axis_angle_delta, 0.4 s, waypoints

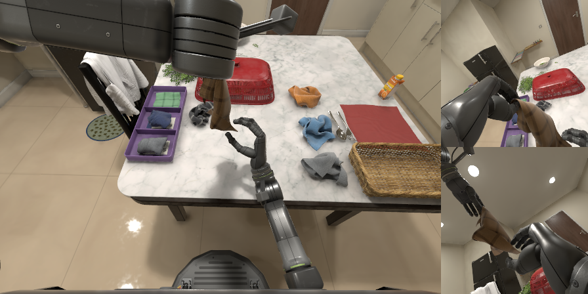R 463 -38 212, 54 81 23, 46 -51 73, 29, tips 15 25 124, 21 70 125, 4 69 125, -13 69 122, -28 71 109. L 470 23 414, 43 -4 -90, -87 -28 -41, 0, tips 17 -46 121, 22 -58 125, 4 -53 124, -12 -51 121, -28 -53 109. Base. Head 0 52. Camera 77 0 642, 60 0 -80, 0 -100 0

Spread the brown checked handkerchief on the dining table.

right position: 0.0 0.0 0.0; gripper: 2.1; thumb: 0.0 0.5 0.0; index: 0.0 -0.5 0.0; middle: 0.0 -0.5 0.0; ring: 0.0 -0.4 0.0; little: 0.1 -0.4 0.0
left position: 0.0 0.0 0.0; thumb: 0.2 -2.0 -1.0; index: -0.2 1.8 -0.7; middle: 0.0 0.5 -0.3; ring: 0.0 -0.1 0.0; little: 0.0 -0.1 0.0
base: 0.0 0.0 0.0
head: -0.1 -0.1
